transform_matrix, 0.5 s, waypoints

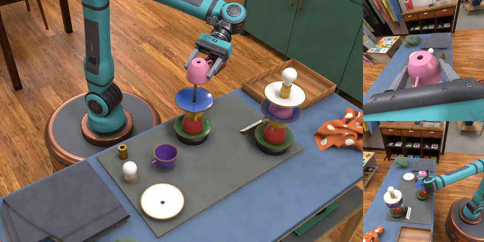R 628 144 285, 39 -82 -43, -90 -44 2, 73. Camera 1503 -449 1022, -63 39 -67, 50 87 3
matrix: 0.200 -0.900 0.388 0.628 -0.376 -0.437 -0.817 0.144 0.905 0.018 -0.425 0.285; gripper: 0.073

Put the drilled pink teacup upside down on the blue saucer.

matrix: 0.158 -0.904 0.397 0.631 -0.298 -0.427 -0.854 0.132 0.942 0.016 -0.336 0.219; gripper: 0.063
